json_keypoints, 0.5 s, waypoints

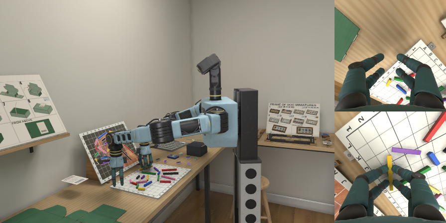R 468 -80 35, 0 0 -100, -60 80 0, 4, tips 19 -11 130, 19 10 131, -19 12 130, -19 -9 130. L 559 204 68, 0 0 -100, 27 -96 0, 25, tips 19 21 131, 19 -21 131, -19 -21 131, -19 21 131. Base. Camera 211 1357 585, 8 -99 -15, -100 -7 -4
{"right": {"points": [468.0, -79.4, 155.1, 474.8, -89.4, 35.1, 460.3, -70.0, 35.1], "thumb": [18.7, -10.5, 130.4], "index": [18.6, 9.9, 131.0], "middle": [-18.6, 12.4, 130.5], "ring": [-18.6, -9.2, 130.5]}, "left": {"points": [559.0, 203.6, 187.9, 565.4, 182.0, 67.9, 553.3, 225.5, 67.9], "thumb": [18.5, 20.9, 130.8], "index": [18.6, -20.5, 130.8], "middle": [-18.6, -20.6, 130.9], "ring": [-18.6, 20.6, 130.7]}, "base": [0.0, 0.0, 0.000]}

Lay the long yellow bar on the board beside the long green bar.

{"right": {"points": [468.2, -79.8, 140.9, 473.8, -88.1, 20.9, 461.8, -72.1, 21.0], "thumb": [18.7, -4.4, 127.9], "index": [18.6, -0.1, 126.8], "middle": [-18.6, 6.3, 128.1], "ring": [-18.6, -4.6, 128.5]}, "left": {"points": [559.0, 203.5, 187.9, 565.4, 182.0, 67.9, 553.3, 225.7, 67.9], "thumb": [18.5, 20.9, 130.7], "index": [18.6, -21.3, 130.8], "middle": [-18.6, -21.4, 130.9], "ring": [-18.6, 20.7, 130.6]}, "base": [-0.1, 0.1, 0.000]}
